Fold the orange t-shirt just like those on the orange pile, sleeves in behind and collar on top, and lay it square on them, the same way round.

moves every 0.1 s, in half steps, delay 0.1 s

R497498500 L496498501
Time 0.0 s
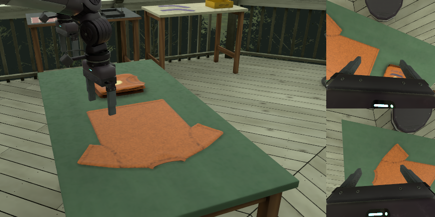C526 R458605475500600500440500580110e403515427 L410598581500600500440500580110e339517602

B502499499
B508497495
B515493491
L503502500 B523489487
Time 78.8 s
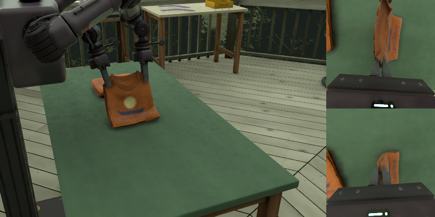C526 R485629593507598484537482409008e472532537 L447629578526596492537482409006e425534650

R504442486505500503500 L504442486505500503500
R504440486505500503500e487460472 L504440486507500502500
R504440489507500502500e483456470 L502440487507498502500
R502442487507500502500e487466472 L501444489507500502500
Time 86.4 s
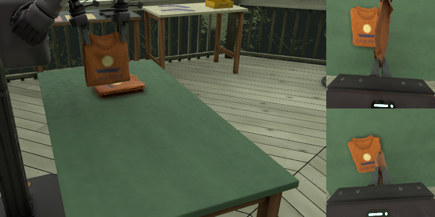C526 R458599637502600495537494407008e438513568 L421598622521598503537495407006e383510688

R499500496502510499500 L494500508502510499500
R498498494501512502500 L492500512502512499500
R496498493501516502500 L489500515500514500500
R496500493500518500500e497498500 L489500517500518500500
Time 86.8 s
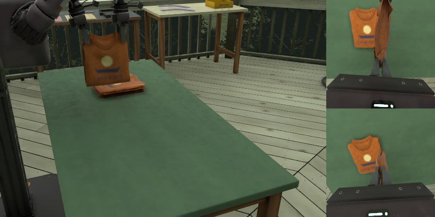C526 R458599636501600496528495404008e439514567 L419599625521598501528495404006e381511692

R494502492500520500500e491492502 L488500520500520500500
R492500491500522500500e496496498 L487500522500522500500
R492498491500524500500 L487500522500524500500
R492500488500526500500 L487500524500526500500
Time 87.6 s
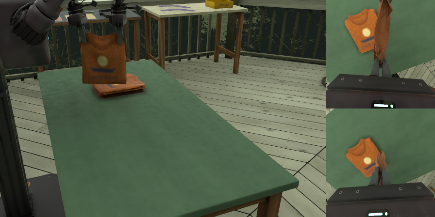C526 R455600633500600495493495400008e440514563 L415600635520598493492494400006e371516706

R481500484500532500500e499496490 L488500529500532500500
R479502484500532500500 L490502529503532500500
R477502485500532500500 L490502529503532500500
R477500485500534500500 L492500528500532500500e465520524
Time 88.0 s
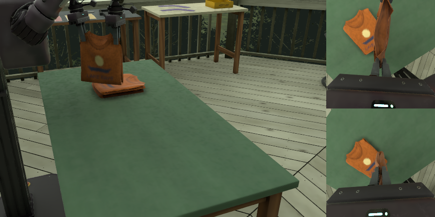C526 R451600630499600495469495405007e440513560 L413600642518598489469495405006e363521713

R474500485500534500500e501498489 L491500526500534500500
R471502485500532500500e492492488 L491502526500534500500
R468502487500532500500e498496488 L492502525500532500500
R468500487500532500500 L495500522500530500500
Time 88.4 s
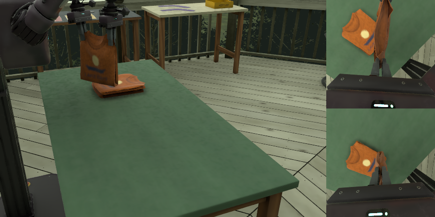C526 R445601627498600496446495416007e440513556 L411601649515598484446494416006e356526719

R468500487500530500500 L497500521502530499500
R468502487498530501500 L496502519503530500500
R468502490498528501500 L496500517501528502500
R468500490500526500500 L496500517500526500500
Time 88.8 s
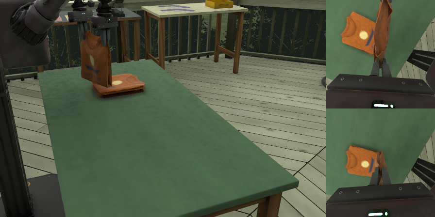C526 R438601625496600496427494432007e442514554 L411601654510598481427495432006e351530721

R471500490500526500500 L496500514500526500500
R472500492501524502500 L496500511500524500500
R474500494501520502500 L498500510500520500500
R476500494500518500500 L498500507502518499500
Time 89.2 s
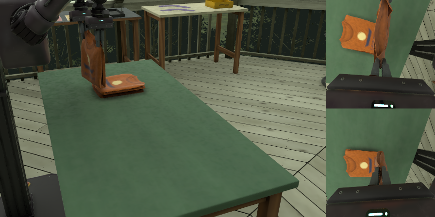C526 R432602624496600497417495445007e443516552 L410601657507598479417494445006e350532722

R478500495500516500500 L497500505502516499500
R481500496500514500500 L498500504500514500500
R486500496500510500500 L500498503500512500500
R489500496500506500500 L498498501500508500500
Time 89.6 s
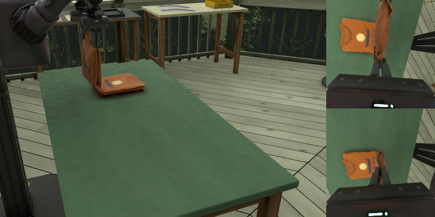C526 R428602623496600497411495455007e444517552 L410602659505598479411495455006e349532723

R492500496500506500500e496496501
L499500498500502500500e502494496
hold
hold
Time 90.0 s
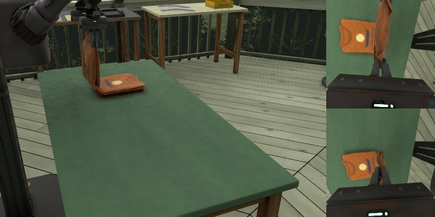C526 R427602623496600497409495458007e443516552 L410602660504598479410495458006e349532723

hold
hold
L497498497
hold
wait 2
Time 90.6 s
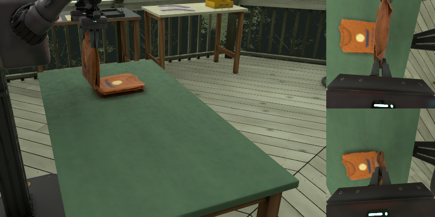C526 R427602623495600497410495458007e443516552 L410602660504598479410495458006e349532723

R502502499 L502504499
R503508500 L503508500
R503514500 L503514500
R504518502 L503518500
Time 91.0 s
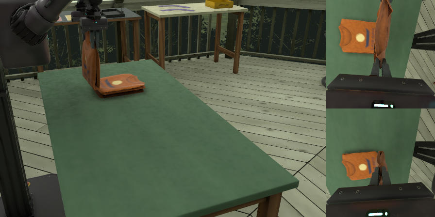C526 R428603623495600497410495458007e444517552 L411603660504598479410495458006e349532723

R507522502 L507520502
R511524504 L511522504501500502500
R517520504500500503500 L515520506500500503500
R521518506498500504500 L522518508
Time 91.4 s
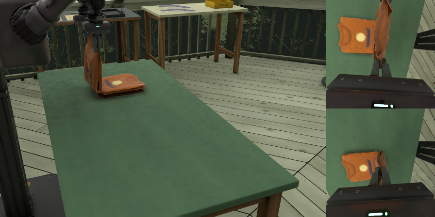C526 R430608625495600497410494458007e445519554 L413608661503598479410494457006e352533723

R525520508498500504500 L526518509498500504500
R527522511498500504500 L527522511498502504500
R532524513498502504500 L530524514498500504500
R533526514498502504500 L533526514498500504500
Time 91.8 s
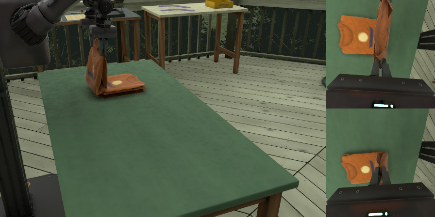C526 R436613627491600495410490458007e447522558 L419613664500597477410490458006e357534723

R533528514498500504500 L533526514497500505500e535498489
R533528514498500504500 L532526513497500505500
R532526513498500507500 L532526513498500504500
R532526513498500507500 L532528513498500504500
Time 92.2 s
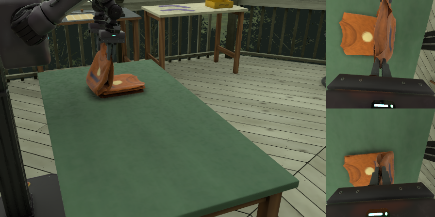C526 R444620631487599494410486458007e449526563 L427619668496597475411485458006e364534721

R533530511498500504500e502516530 L533528511498500504500
R532530513498500504500e500516534 L532530513497500505500
R529528512498500504500 L530530514497500505500
R532530513498500504500 L532528513498502504500
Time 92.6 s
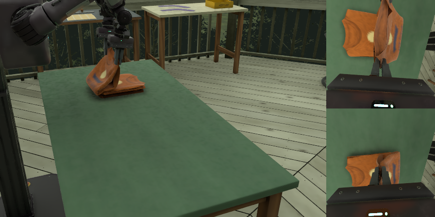C526 R451626635483598492411481458007e449529569 L434626671492596473411481458006e372536719

R530530511497502505500 L530530511500502506500
R530530511497502505500 L529530512500500506500
R527530511500500506500 L527530511498500504500
R523528509498500504500 L525526511498500504500
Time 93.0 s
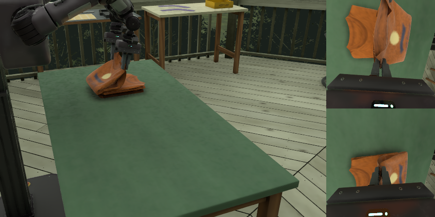C526 R458633638479597489412476459007e450535577 L441633674488595472412476459006e380539716

R519522507498500504500 L519522507498500504500
R514516504 L514516504
R506508500
L500500497500500500500
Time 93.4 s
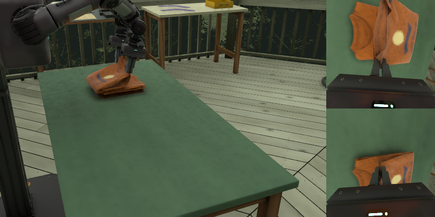C526 R462638640476596489413474459007e449540582 L445638676485594470413474459006e386541713

R497498497
hold
hold
hold
R504500499 L503500500
